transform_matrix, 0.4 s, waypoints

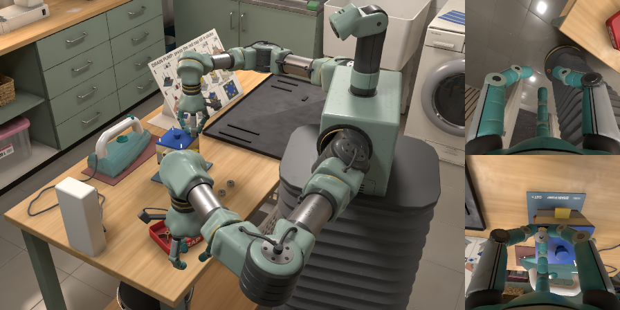R 543 -191 156, 0 0 -100, 61 79 0, 19, tips 0 -18 146, 13 10 145, -16 10 147. L 336 403 225, 0 0 -100, 71 -70 0, 37, tips 0 27 146, 23 -13 146, -23 -13 146. Base. Camera 15 1153 1060, 23 -79 -57, -96 -28 0
right matrix: -0.792 0.611 0.002 0.543 0.611 0.792 0.002 -0.191 0.000 0.003 -1.000 0.156; gripper: 0.019; thumb: 0.000 -0.018 0.146; index: 0.013 0.010 0.145; middle: -0.016 0.010 0.147
left matrix: 0.700 0.714 -0.001 0.336 0.714 -0.700 0.001 0.403 0.000 -0.002 -1.000 0.225; gripper: 0.037; thumb: 0.000 0.027 0.146; index: 0.023 -0.013 0.146; middle: -0.023 -0.013 0.146
base: 0.000 0.000 0.000

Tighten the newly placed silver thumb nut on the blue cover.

right matrix: -0.791 0.611 0.003 0.544 0.611 0.791 0.001 -0.194 -0.002 0.003 -1.000 0.155; gripper: 0.027; thumb: 0.000 -0.023 0.146; index: 0.017 0.012 0.146; middle: -0.020 0.012 0.147
left matrix: 0.696 0.718 -0.001 0.336 0.718 -0.696 -0.004 0.403 -0.003 0.002 -1.000 0.225; thumb: 0.000 0.026 0.146
